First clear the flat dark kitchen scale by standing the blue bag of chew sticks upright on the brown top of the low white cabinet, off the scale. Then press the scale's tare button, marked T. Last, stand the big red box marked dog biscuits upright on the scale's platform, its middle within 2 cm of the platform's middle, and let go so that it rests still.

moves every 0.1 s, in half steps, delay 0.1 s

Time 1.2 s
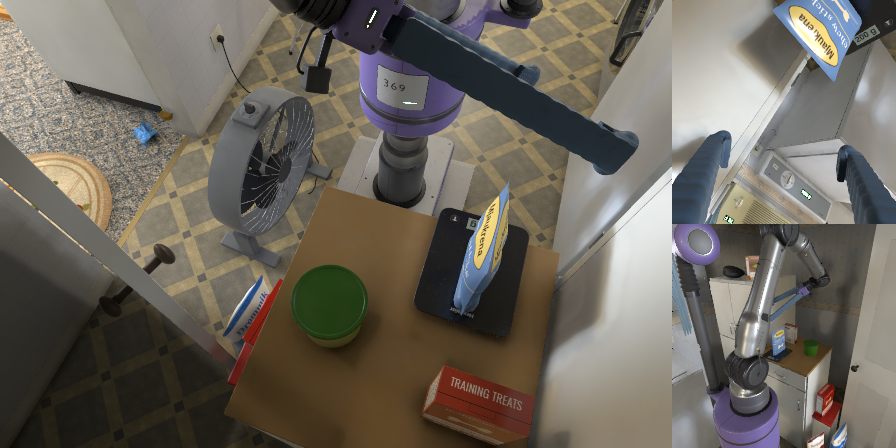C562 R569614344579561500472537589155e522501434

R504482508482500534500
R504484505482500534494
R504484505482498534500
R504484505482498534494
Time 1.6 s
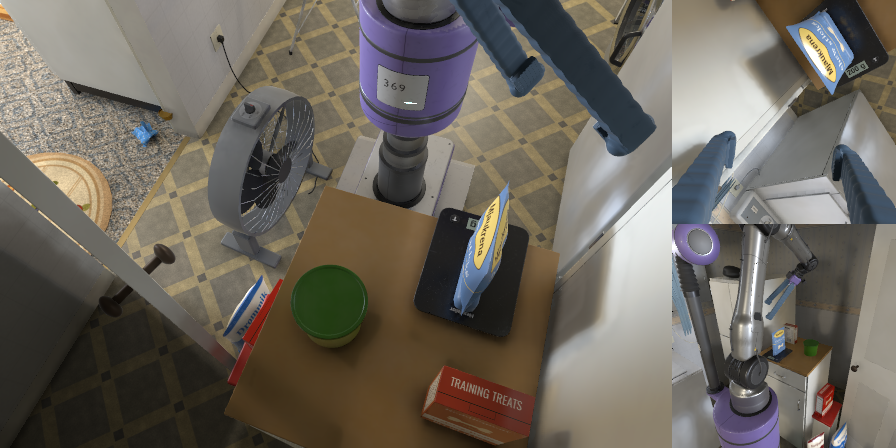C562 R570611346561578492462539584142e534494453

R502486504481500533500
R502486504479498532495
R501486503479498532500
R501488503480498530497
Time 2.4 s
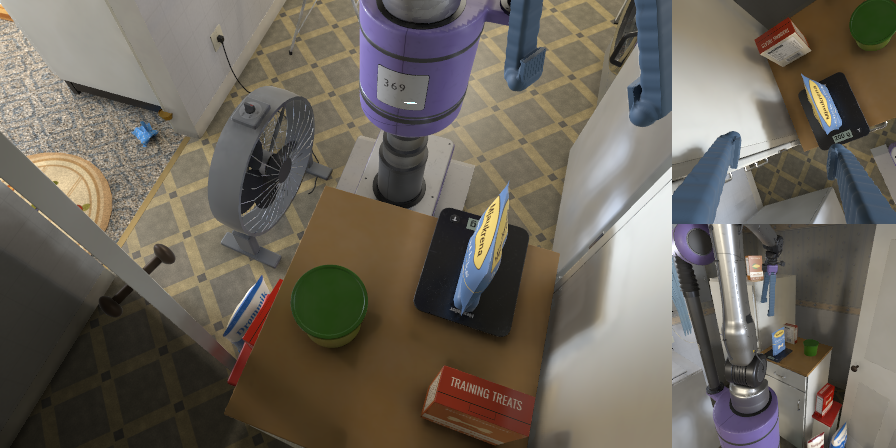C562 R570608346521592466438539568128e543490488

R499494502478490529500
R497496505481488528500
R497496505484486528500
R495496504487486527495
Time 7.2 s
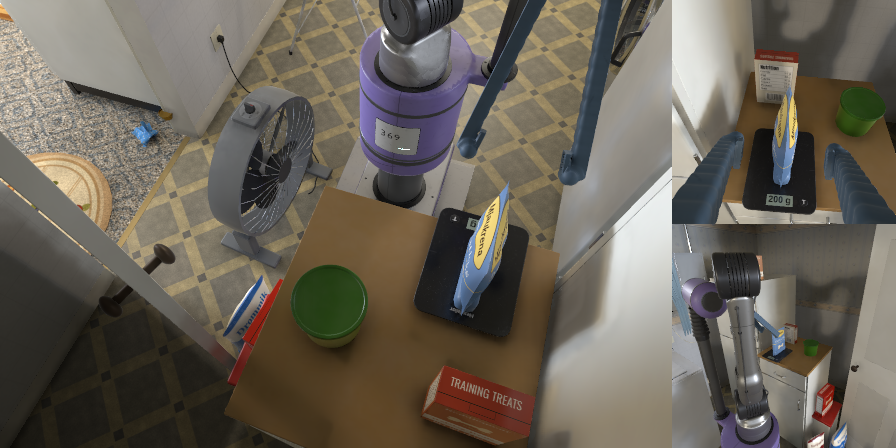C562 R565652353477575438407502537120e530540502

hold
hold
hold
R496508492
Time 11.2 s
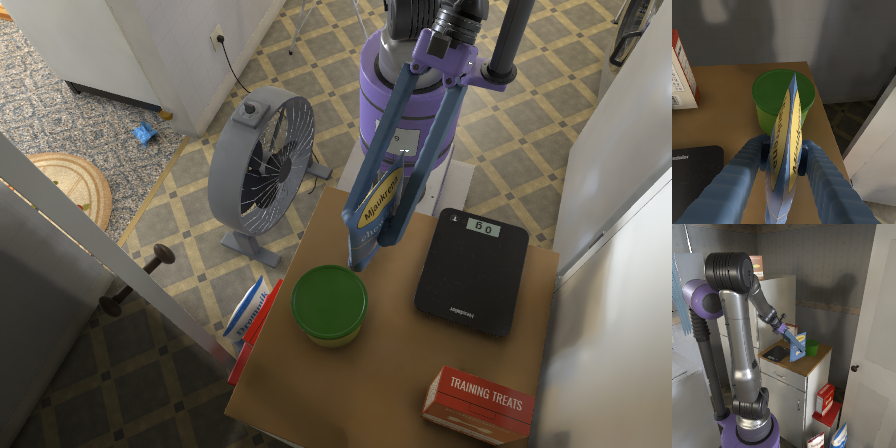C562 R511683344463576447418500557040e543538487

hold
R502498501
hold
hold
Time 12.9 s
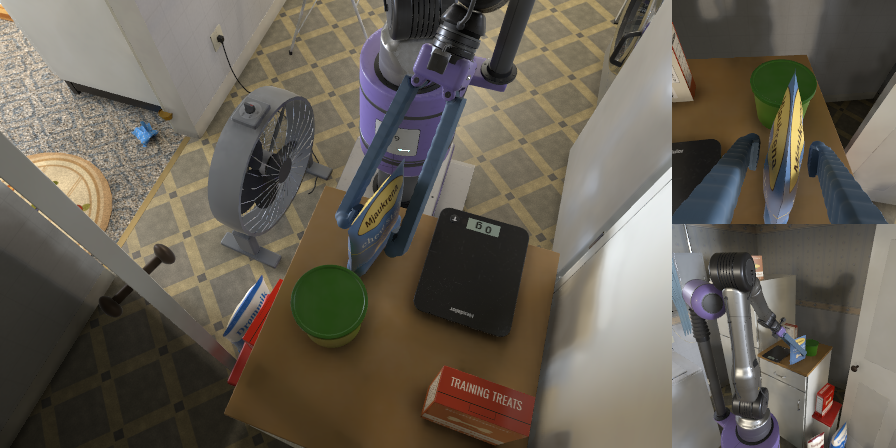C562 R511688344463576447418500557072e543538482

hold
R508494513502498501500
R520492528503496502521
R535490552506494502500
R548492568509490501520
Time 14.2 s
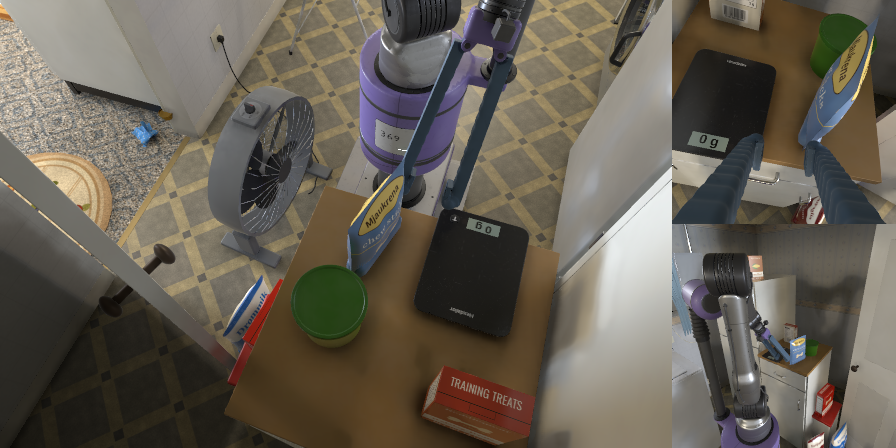C562 R540694366474585454405485527055e539539496

R532492449498478499461
R518494476498484499500
hold
R501498498497496501500
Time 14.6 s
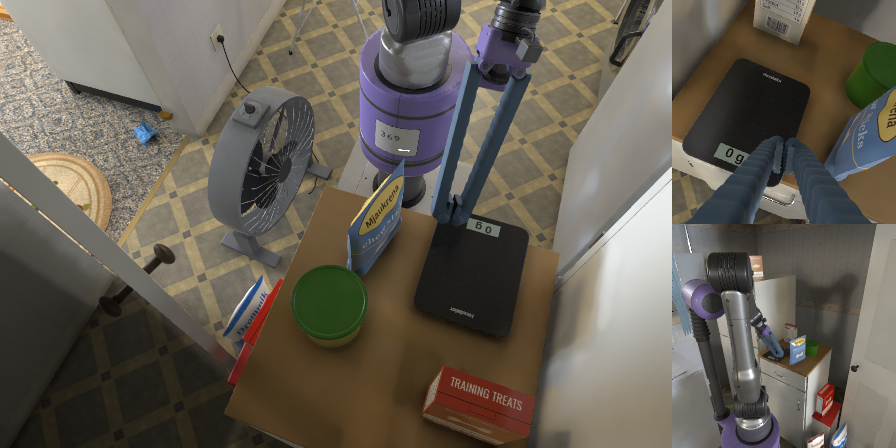C562 R547693356480585452402484511000e542538489

R500498500
hold
hold
hold
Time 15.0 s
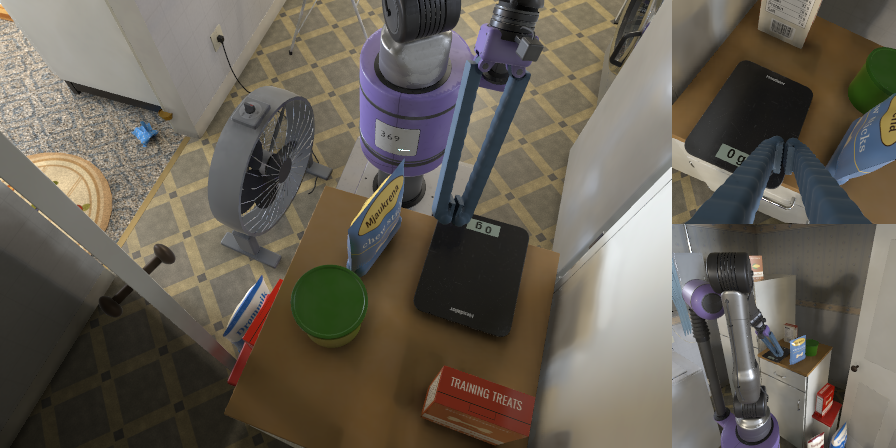C562 R548693355481585450402483509000e541538490

R502510501
R506520502
R507530500
R504532501
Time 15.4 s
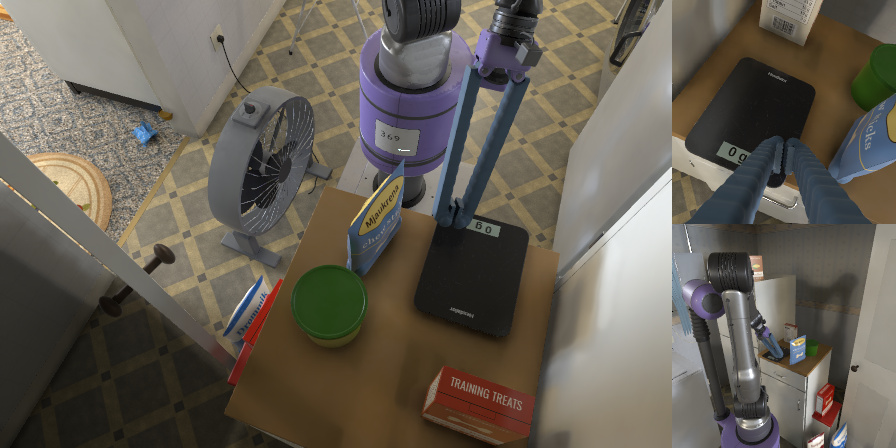C562 R549697355481585450402483509000e542538488

R502528501
R501522503
R501522503
hold
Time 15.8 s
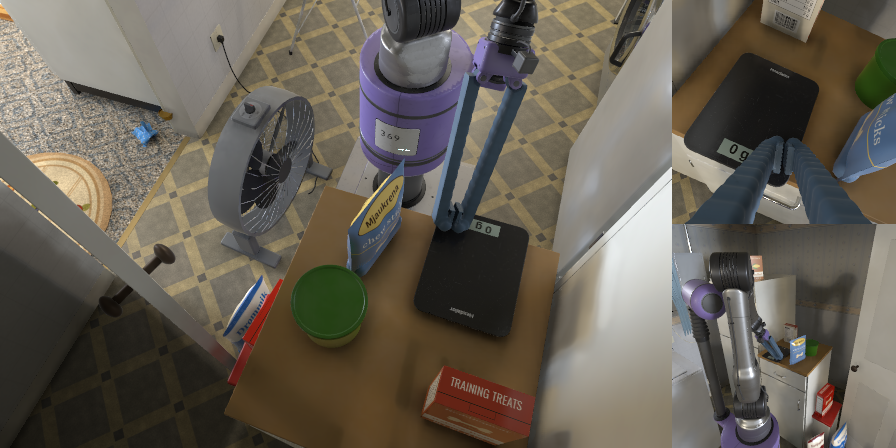C562 R549700355481584449402484509000e543538484

hold
R501496503501504496500
R495472511500506493500
R471464536499506497500
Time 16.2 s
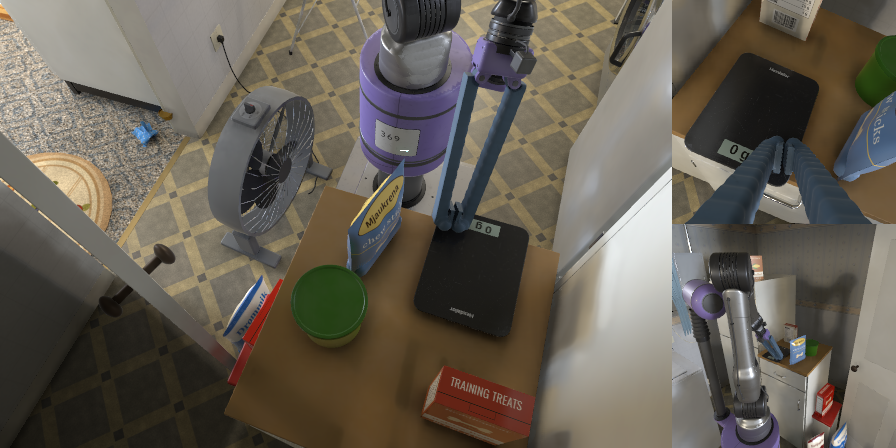C562 R549699355482585450402486511000e543538485

R445472564502506501500
R425486570505508503500
R410494563507510504500
R405498545507514504500
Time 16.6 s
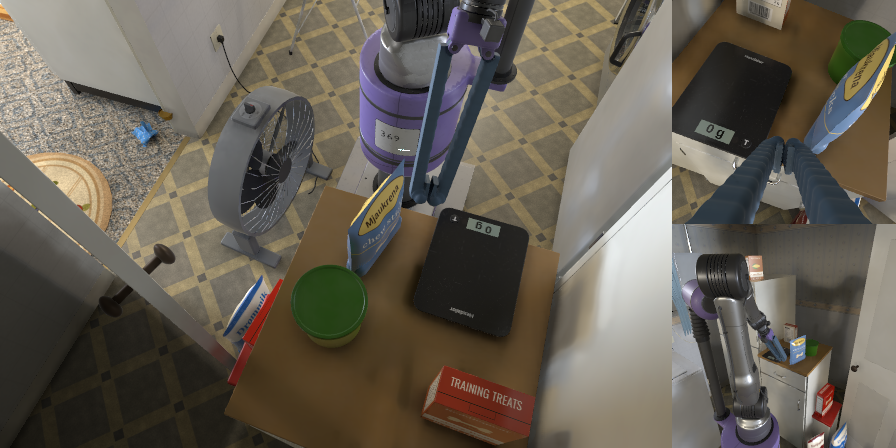C562 R533695370480586453402486516000e540540505

R401496530507518504500
R402496517507518504500
R405496506505520503500
R406496497502520504500
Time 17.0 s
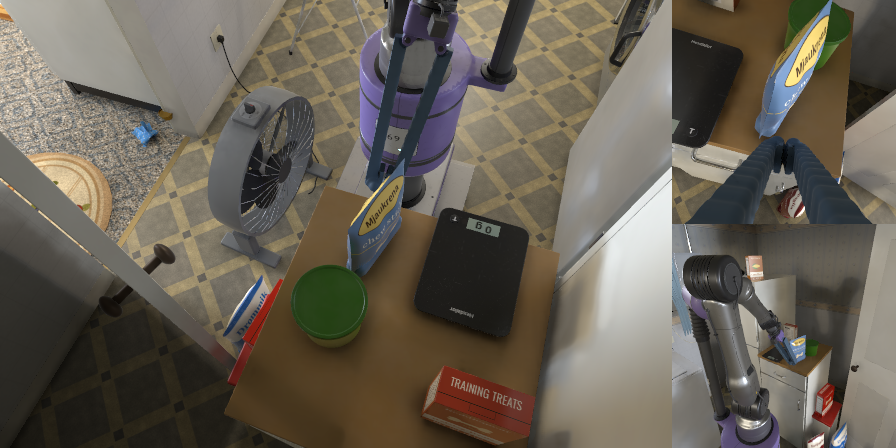C562 R513694374476588459405486527000e545540506

R404498489502518504500
R403502479501516503500
R402506473499516502500
R400514467496514502500
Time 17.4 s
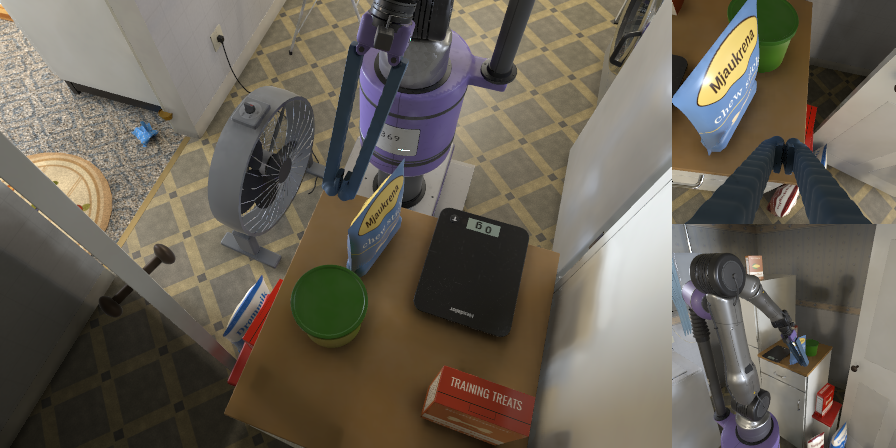C562 R495695371473588462408487536000e547539498

R400522462496512502500
R401536461494512501500
R407546460493510500500
R417560462493504500500
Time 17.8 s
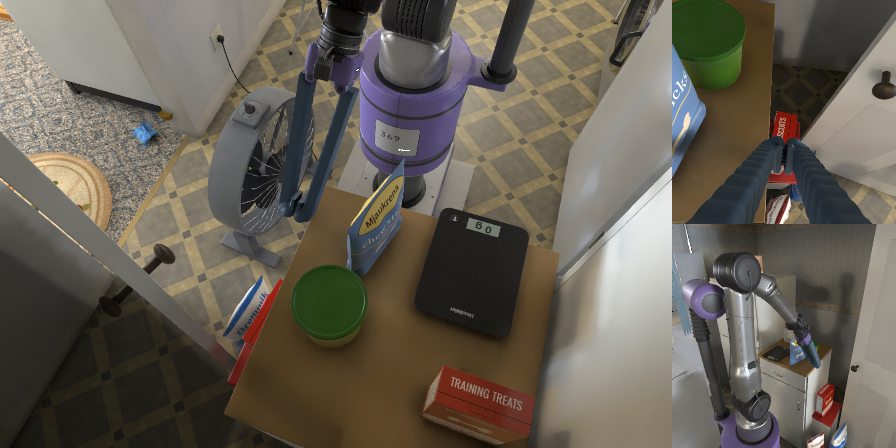C562 R472704361472587461411491544000e539539474

R427570466493500503513
R440572472496498502500
R456572480497496501500
R461574483496494499522
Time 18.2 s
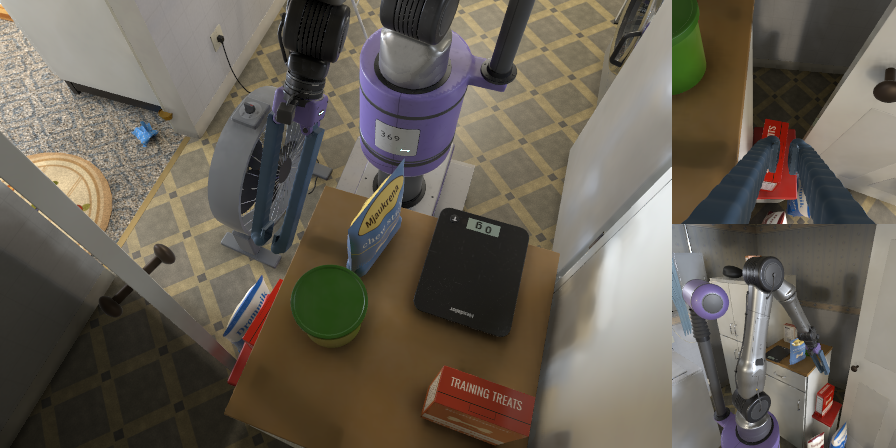C562 R460721355473587458410492543013e524543453

R464586486496494499500
R472596488497496498528
R482602491498500496500
R492604494498502496528
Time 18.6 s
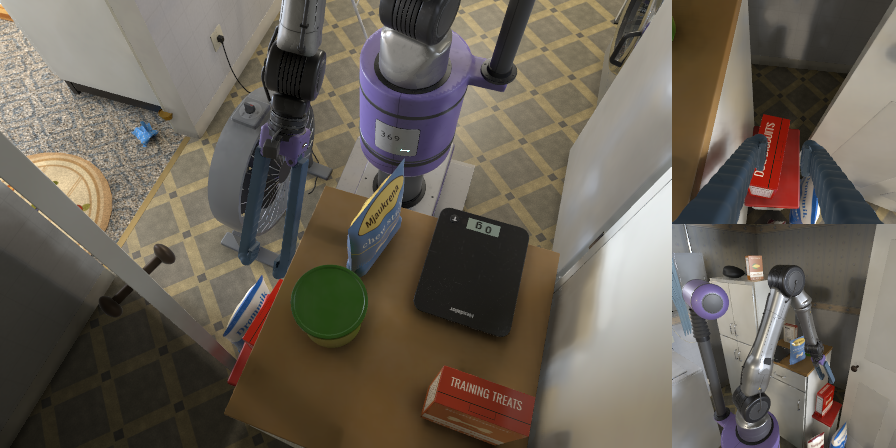C562 R455743352476586455409496541057e506552434

R499602494498500496500
R502584497498500496518
R503558499
R504530501499500497500
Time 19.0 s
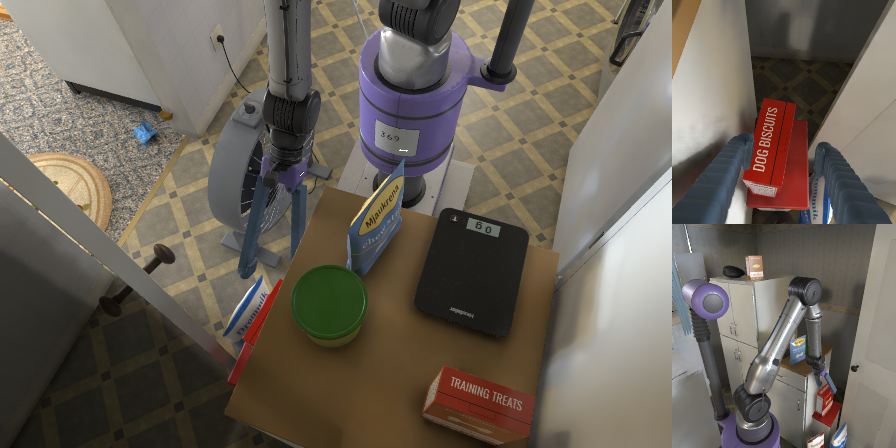C562 R454762351479586454409499541090e492565418

hold
R502500501500500500500
R502496501
hold
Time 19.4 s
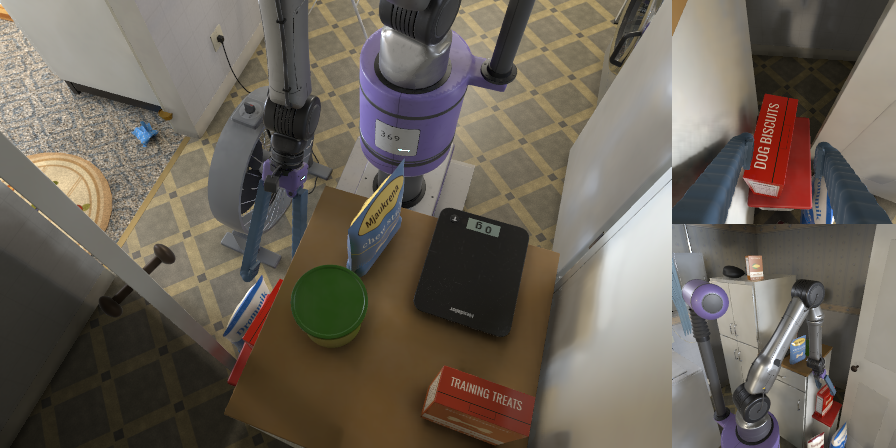C562 R455763351479586454409500541090e491566417

R500500493
R499508480
R496520459
R494530441
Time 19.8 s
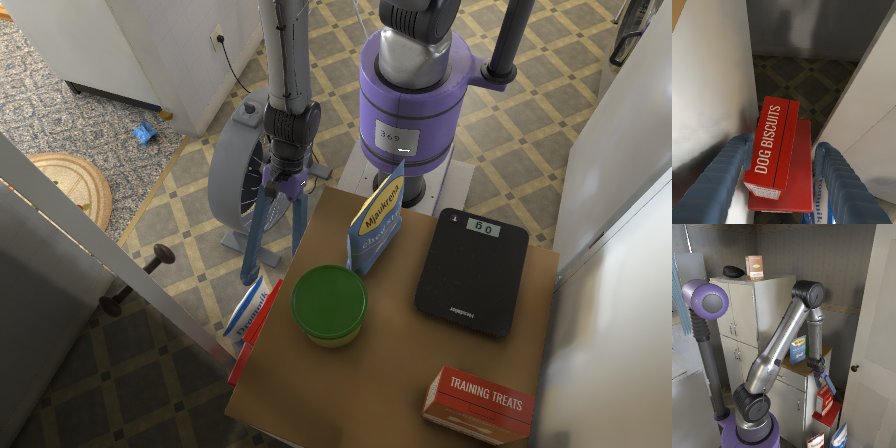C562 R454766346479587454409500541090e490569413

R493538442500500500504
R492538458
R494536472
R497540479
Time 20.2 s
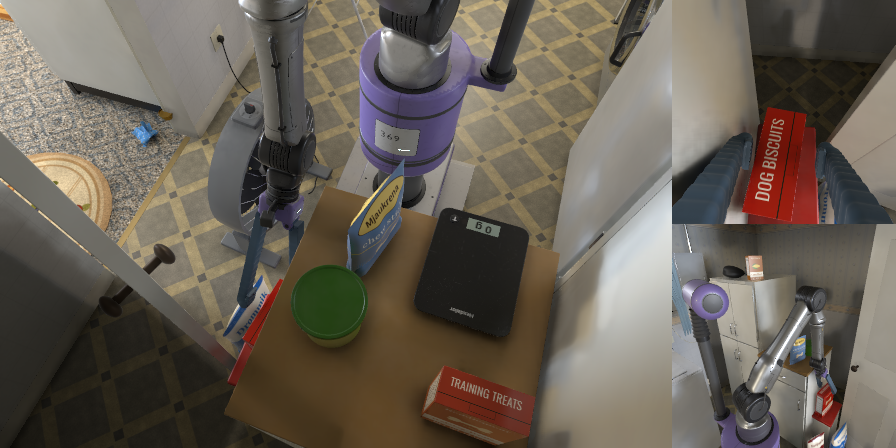C562 R452774336480587455409500541093e487577404

R497540483
R498542484
R497540486
R499534487
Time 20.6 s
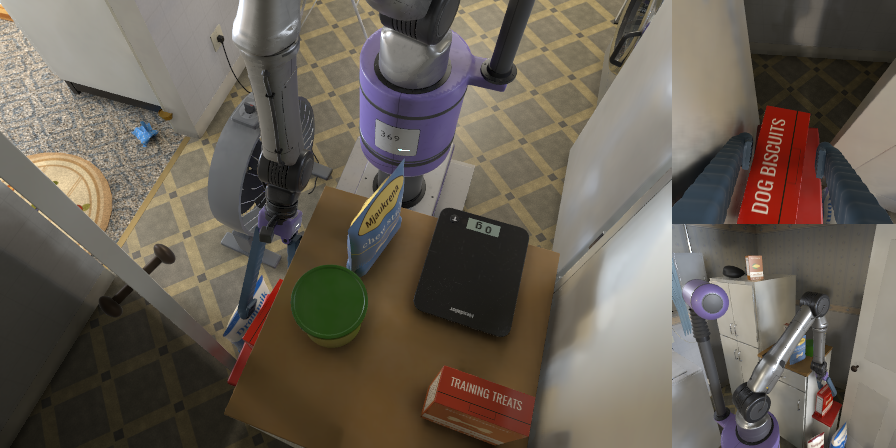C562 R451782333480587454409500540094e484583398

R501522491499502502484
R506508494
hold
R502496501499500502490
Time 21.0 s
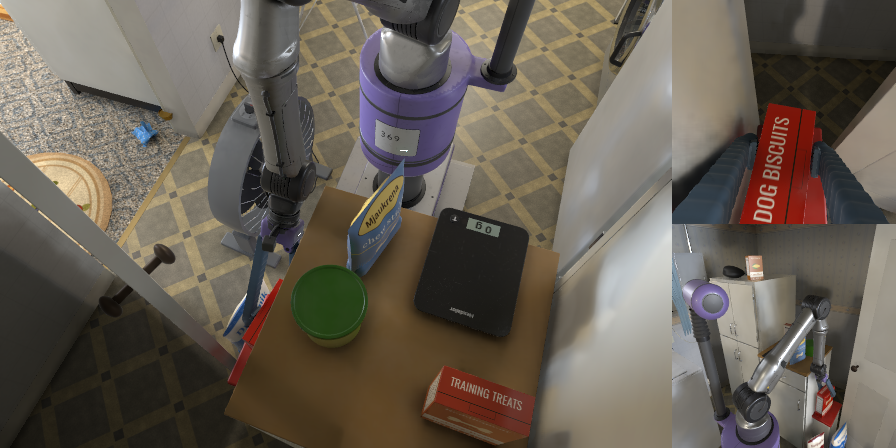C562 R452787331479587454409500541078e482588393

R499496502500500500500
hold
hold
R499496502500500500493
R499496502500500500504
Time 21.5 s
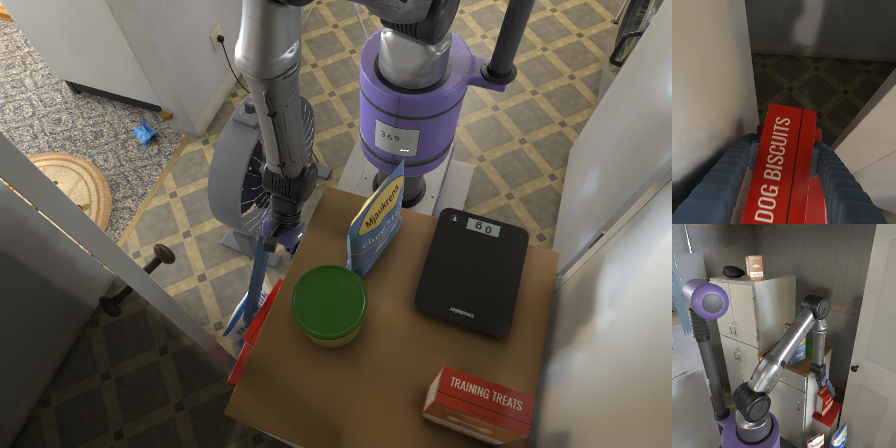C562 R451787331479587454409500541074e483588393

hold
hold
hold
hold
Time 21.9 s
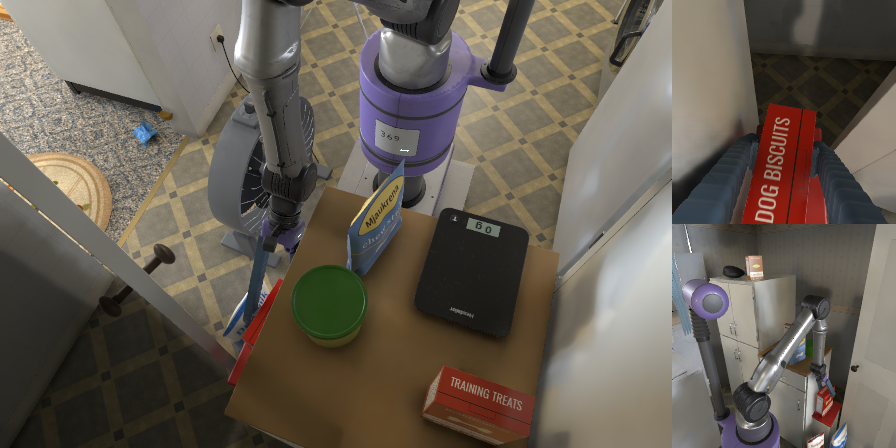C562 R451787331479587454409500541073e482588394

hold
hold
R492482504
R484464509
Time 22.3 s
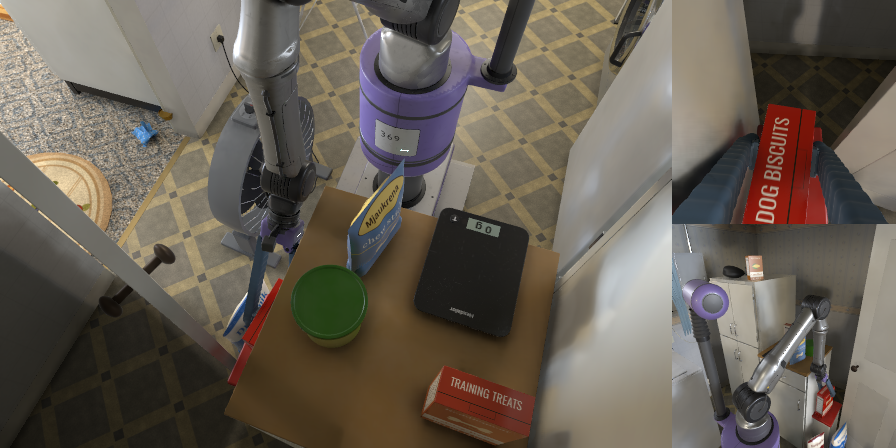C562 R451787331480587455409501542073e482588394

R476430515499504502504
R474402521502508501500
R479382520502514501500
R492370519499518502500
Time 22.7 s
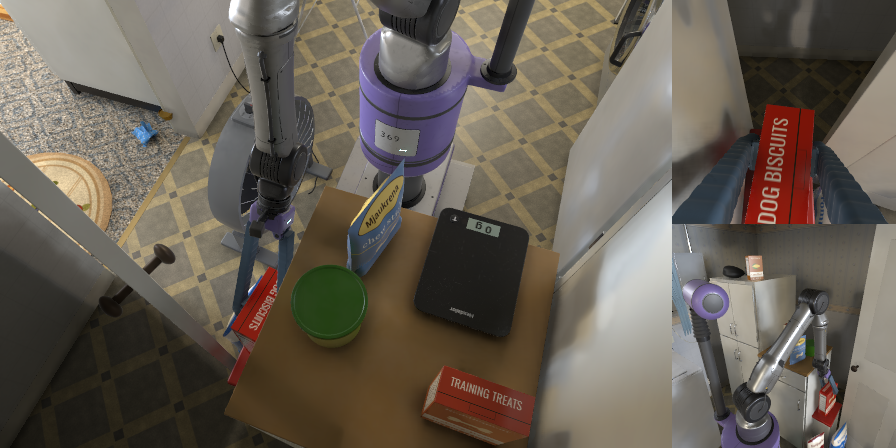C562 R446773335478587456411500545072e485578403

R504372519496518502500
R507374519496514502500
R506380516497508501500
R506380513
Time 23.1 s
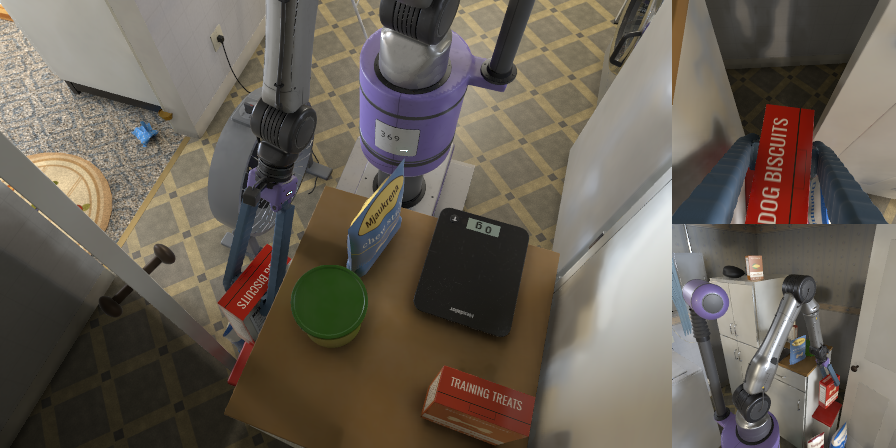C562 R447745339473587459417500555072e504557425

R504388512
R503400509
R503402509497502501500
R502392511
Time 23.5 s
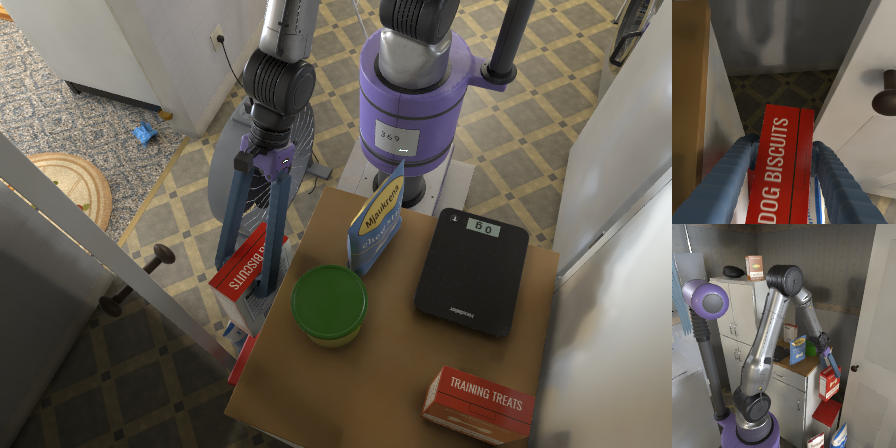C562 R448726341472587459417500556072e512549438

R501380510
R501378510498500503500
R502376508
R503376507
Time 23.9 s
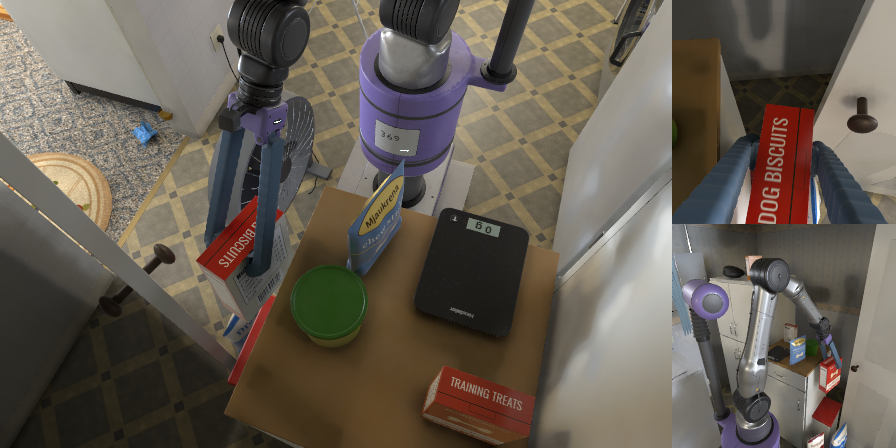C562 R448703343473587460417500556072e523543454

R505376503
R508378503
R511378502
R516380501496498502500
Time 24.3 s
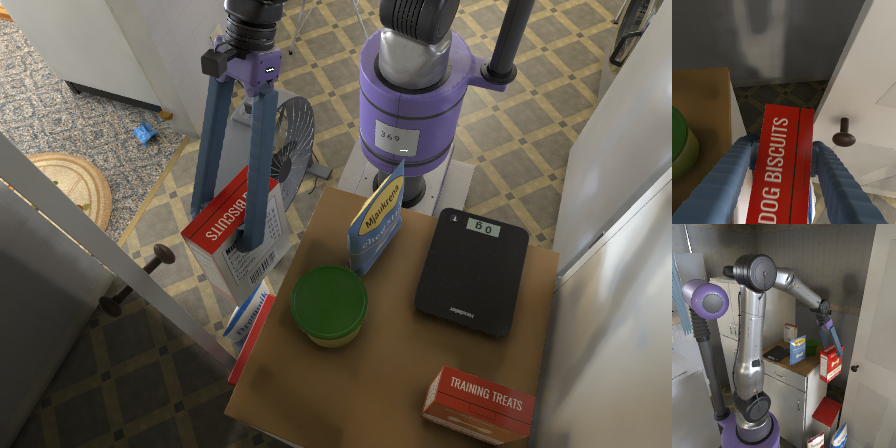C562 R450678344473588460417500556072e532540467

R520380499496496502500
R526380498496496502500
R529382496496494502500
R532384495496494502500
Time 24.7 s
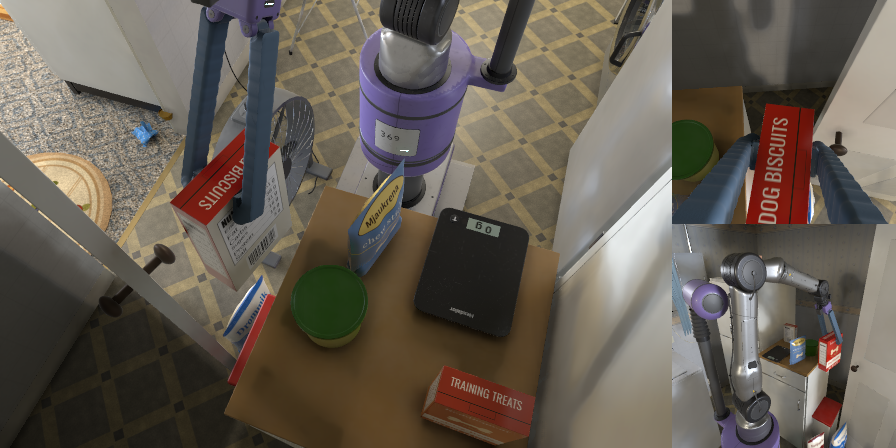C562 R455654344474588459416500554072e538538476

R536384493496494502500
R543384493496492502500
R547388491496492502500
R548390489496490502500
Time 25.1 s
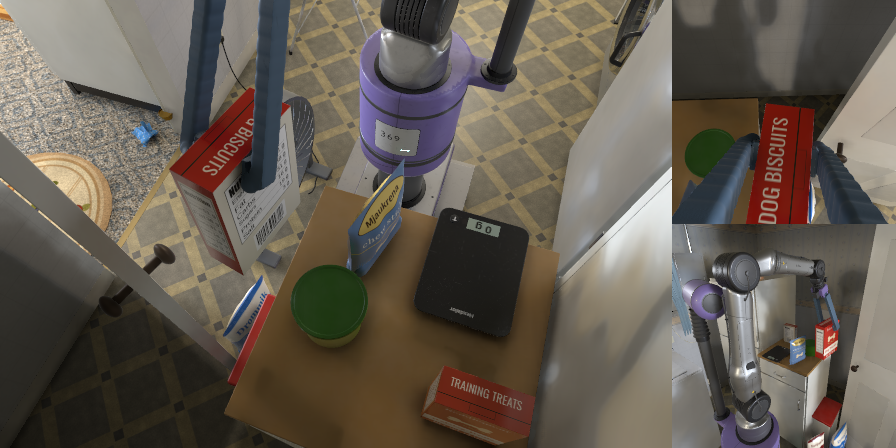C562 R463631343475587458413499550072e542538481

R557394487496490499500
R566400484496488499500
R574410482497486501500
R587422478496482502500
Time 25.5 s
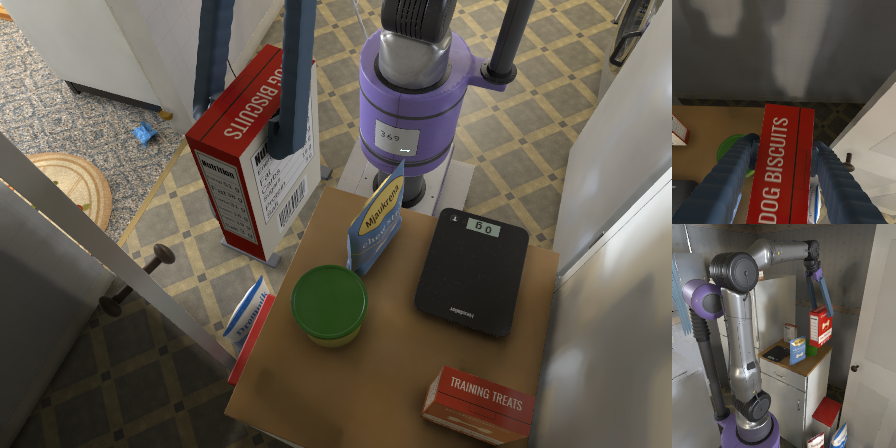C562 R478608339479587456409499542072e543538483

R596436475496480499500
R604450473497480498500
R608464471498478496500
R608482468498478496500
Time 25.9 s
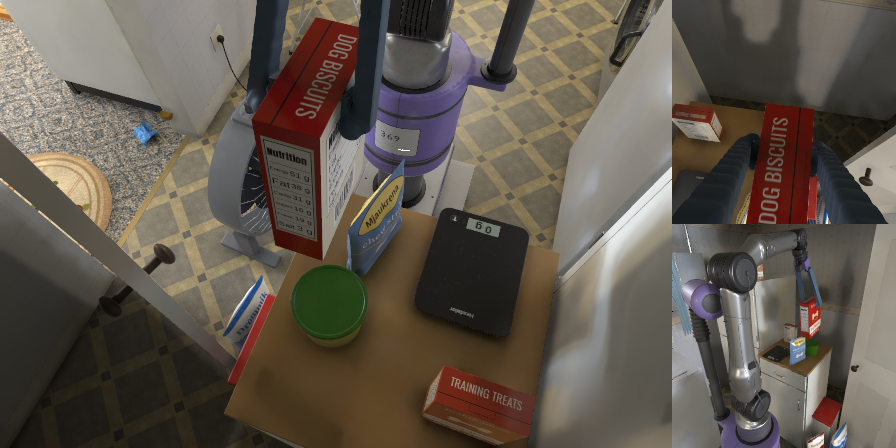C562 R497599334483587453405498531072e543538483

R608486471498478499500
R611490471500478500500
R613496467501476496500
R609502469499476494500
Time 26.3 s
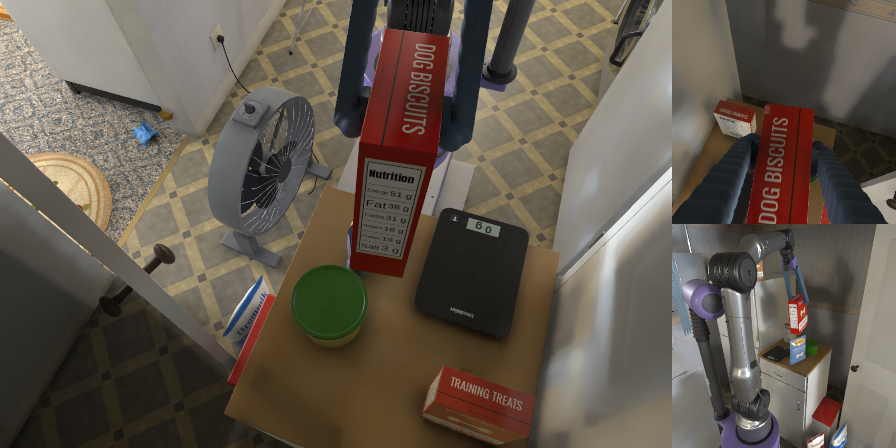C562 R524599326492587451401498513072e543538481

R605512476499480497500
R600530483501482498500
R590552483502482497500
R568574492502484497500
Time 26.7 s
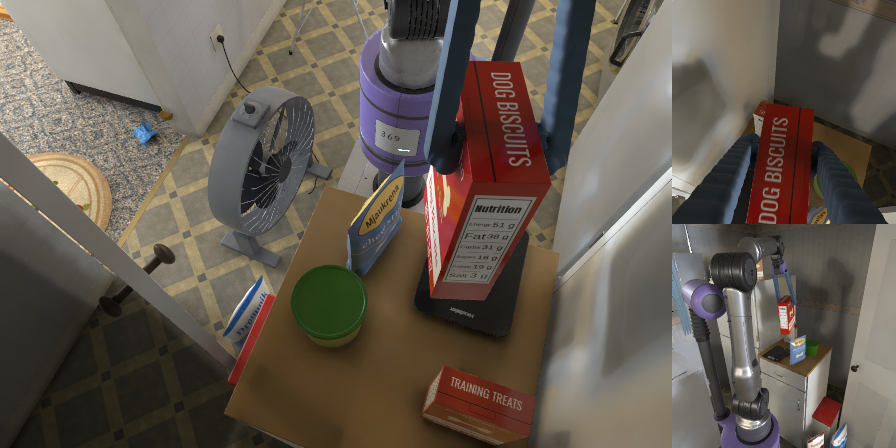C562 R545608320499586449400499500072e543538481

R554584502502488497500
R539590507504492498500
R528596509
R521600512504496501500
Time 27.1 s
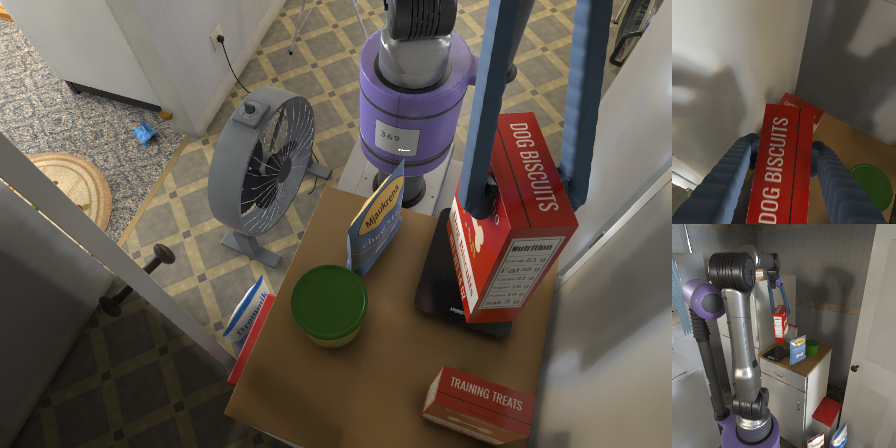C562 R554629320503585448400500494072e543538483

R513592516
R508576517506498499500
R504556512
R501526506
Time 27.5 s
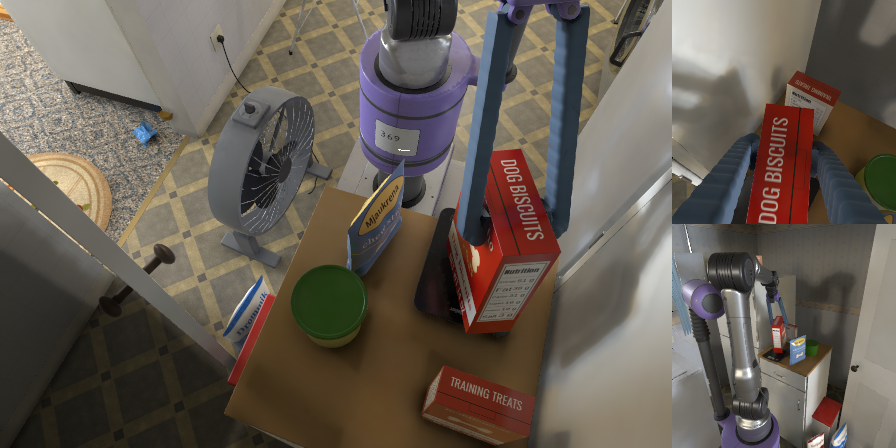C562 R556648323504586449400500492072e543538483

R501502506
hold
hold
hold
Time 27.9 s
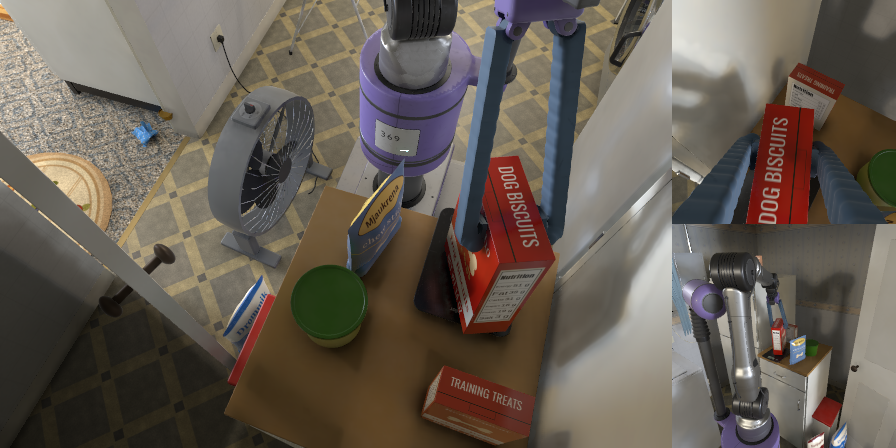C562 R556650323504586450400500492072e543538482

hold
hold
R504494519
R506496535502498501500
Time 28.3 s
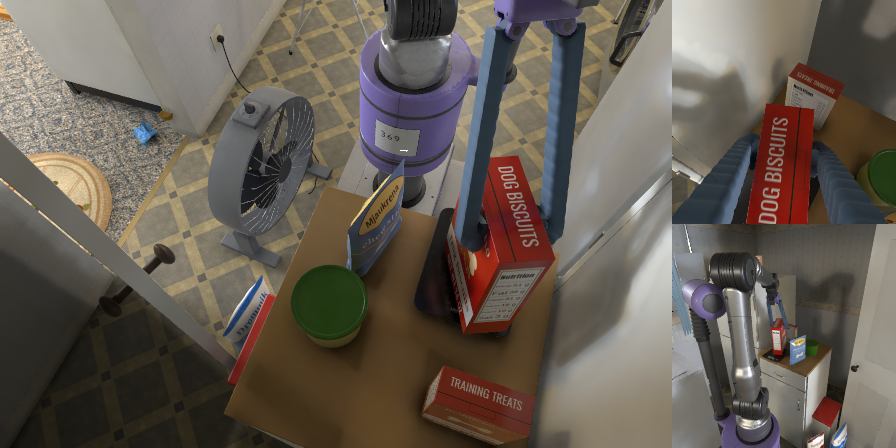C562 R557650324504586450400500492072e543538483

R504500537
R503508521504498501500
R502510497510500499500
R501508484514500500500
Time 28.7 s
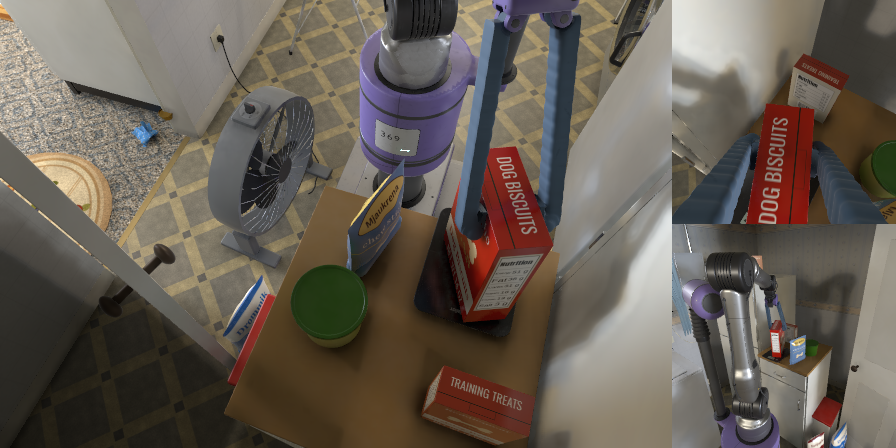C562 R558652329504587451400500491072e543538487

R502508472511500502500
R501502484506500502500
hold
R500498500502500501500
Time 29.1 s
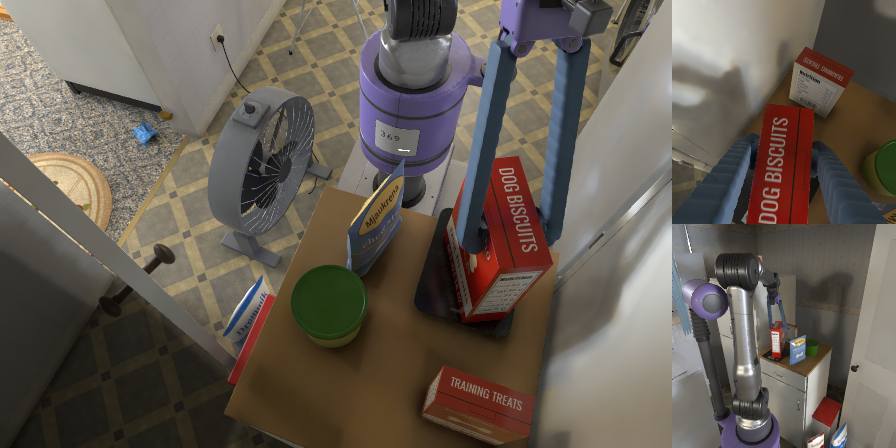C562 R558654324504591458400501491072e544538475

hold
hold
R502504501501500503526
hold
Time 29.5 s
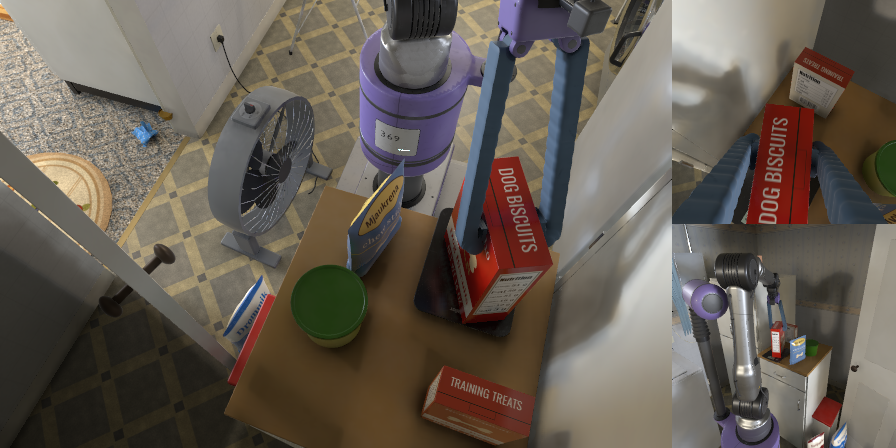C562 R558654324505591458400501491073e544538474

hold
hold
hold
R498490513
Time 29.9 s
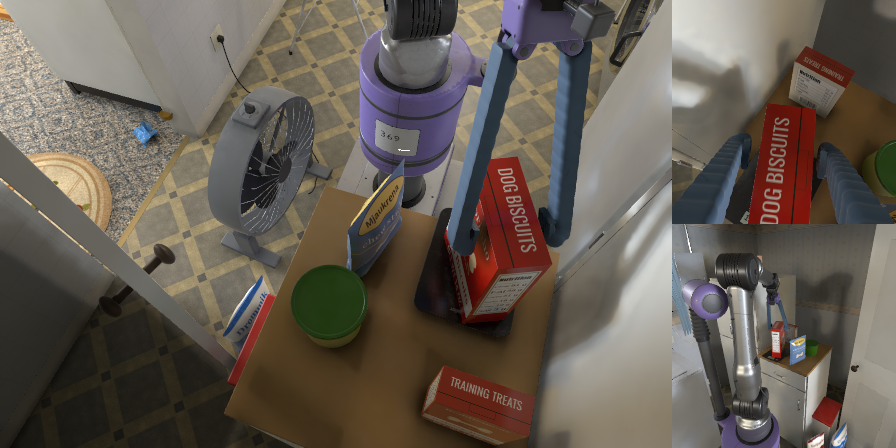C562 R558655324504591458400500491098e544538474

R496480528
R493464553
R493452572500500500506
R493444587
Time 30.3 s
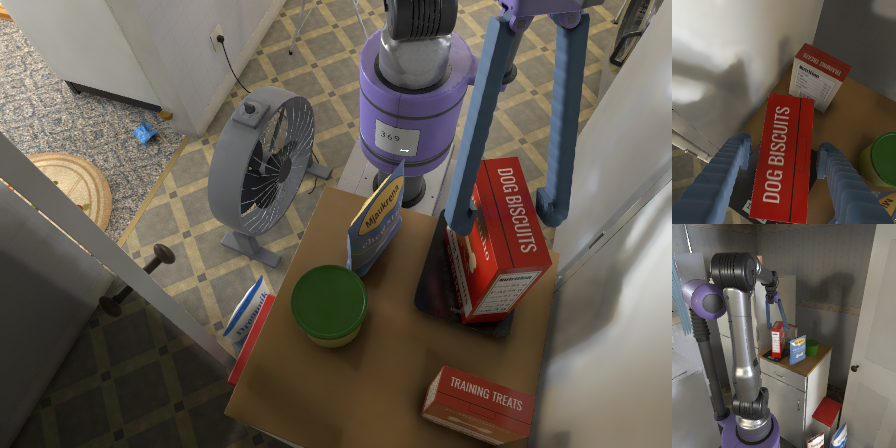C562 R557648334504591458400500491098e543538486

R492442588503500499509
R491446585
R491450578503500499505
R494460559
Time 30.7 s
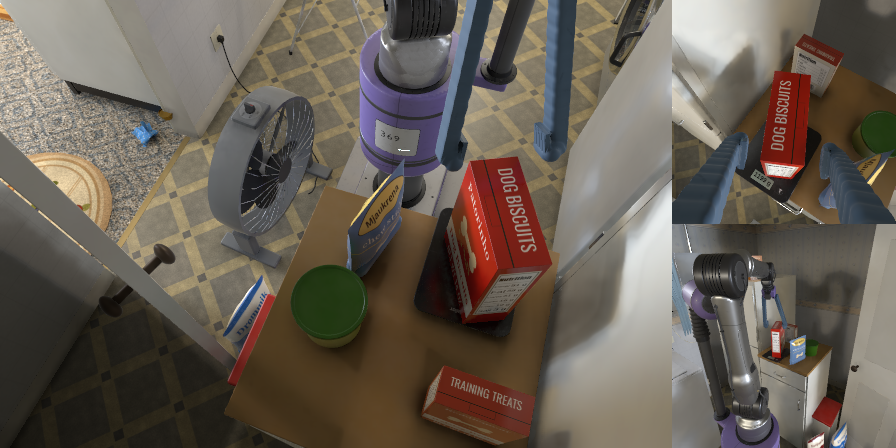C562 R555637353504590457400500490112e541540505

R497474537
R500490514
R501496503503500502500
R500498500
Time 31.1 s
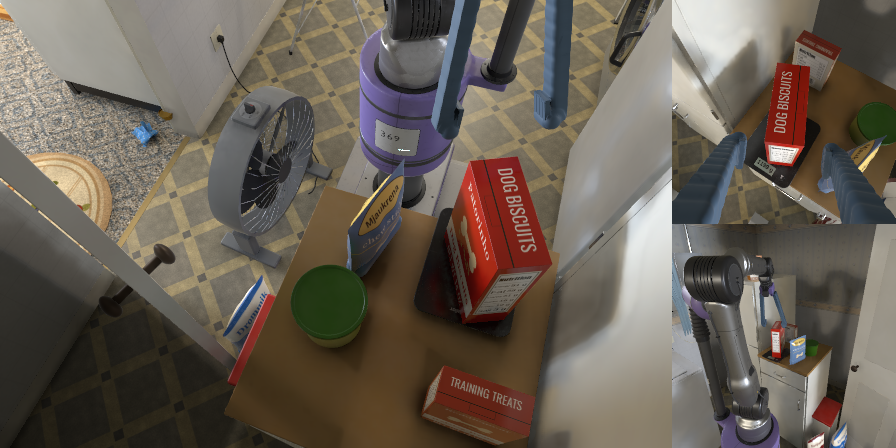C562 R555634358504591458400500490112e541541509

hold
hold
hold
hold
